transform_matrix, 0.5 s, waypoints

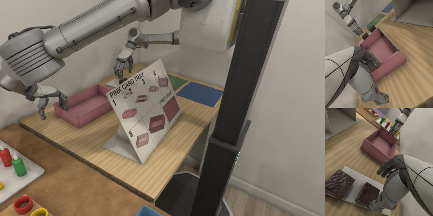R 581 -162 87, 0 0 -100, 5 100 0, 77, tips 11 4 134, 25 97 136, 7 97 135, -11 98 132. L 566 338 79, 6 -6 -100, 5 100 -5, 79, tips 11 -4 134, 25 -99 135, 6 -99 135, -11 -100 131. Base. Camera -196 785 630, 40 -74 -54, -86 -51 7
right matrix: -0.999 0.047 0.004 0.581 0.047 0.999 0.003 -0.162 -0.004 0.003 -1.000 0.087; gripper: 0.077; thumb: 0.011 0.004 0.134; index: 0.025 0.097 0.136; middle: 0.007 0.097 0.135; ring: -0.011 0.098 0.132
left matrix: -0.997 0.048 0.064 0.566 0.044 0.997 -0.057 0.338 -0.066 -0.054 -0.996 0.079; gripper: 0.079; thumb: 0.011 -0.004 0.134; index: 0.025 -0.099 0.135; middle: 0.006 -0.099 0.135; ring: -0.011 -0.100 0.131
base: 0.000 0.000 0.000

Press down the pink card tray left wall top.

right matrix: -0.999 0.046 0.004 0.580 0.046 0.999 0.003 -0.162 -0.004 0.003 -1.000 0.088; thumb: 0.011 0.005 0.134; index: 0.025 0.096 0.136
left matrix: -0.997 0.048 0.063 0.566 0.045 0.998 -0.052 0.339 -0.065 -0.049 -0.997 0.069; index: 0.025 -0.098 0.135; middle: 0.007 -0.098 0.135
